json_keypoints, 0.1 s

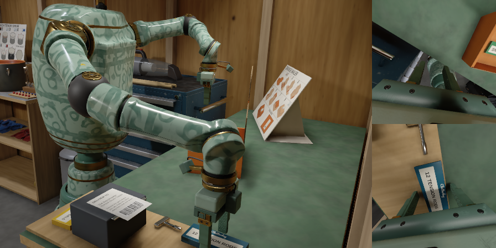R 537 -514 27, 0 0 -100, 31 95 0, 79. L 417 220 147, 0 0 -100, 1 -100 0, 44. Base. Camera 581 -1103 450, -18 94 -29, 98 19 3
{"right": {"points": [538.0, -514.1, 147.2, 521.9, -560.9, 27.2, 553.0, -467.2, 27.1]}, "left": {"points": [417.0, 219.8, 267.3, 417.5, 187.4, 147.3, 416.6, 251.7, 147.2]}, "base": [0.0, 0.0, 0.000]}

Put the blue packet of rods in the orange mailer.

{"right": {"points": [537.2, -513.7, 147.0, 521.5, -560.6, 27.1, 552.7, -467.0, 26.9]}, "left": {"points": [416.9, 220.1, 267.3, 417.3, 187.6, 147.4, 416.5, 251.9, 147.2]}, "base": [0.1, -0.1, 0.000]}
